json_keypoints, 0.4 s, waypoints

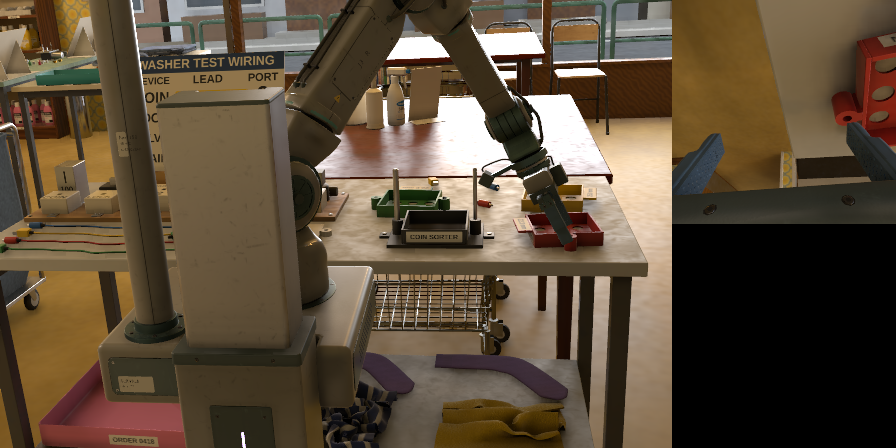R 389 -456 64, -11 -45 -89, 99 -11 -7, 110. Camera -1064 -281 560, 94 16 -31, 15 -99 -6
{"arm": {"points": [402.6, -402.4, 170.2, 325.0, -449.2, 68.2, 453.9, -463.6, 59.5]}}

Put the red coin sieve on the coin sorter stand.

{"arm": {"points": [457.3, -372.9, 165.5, 396.0, -437.4, 62.0, 525.7, -429.0, 61.6]}}
